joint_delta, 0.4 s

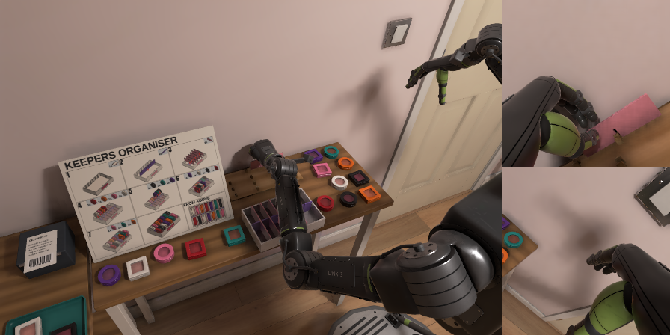R joints 72 65 -33 114 -107 102 -144, 450 -333 1077, 0 0 -100, 100 0 0, 96, tips 15 -12 123, 21 106 124, 4 106 125, -13 107 122, -28 104 102. L joints 40 14 -31 77 7 -42 24, 697 111 837, 51 -9 -86, -84 17 -51, 8, tips 15 -35 125, 24 -59 125, 7 -58 125, -10 -40 66, -21 -39 59. Torso joints 354. Base. Camera -24 613 1621, 61 -39 -69, -54 -84 -1

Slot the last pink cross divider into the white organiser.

L490495500484490522502501t500500500i500499500m500500500r500500500l500500500 B500500500
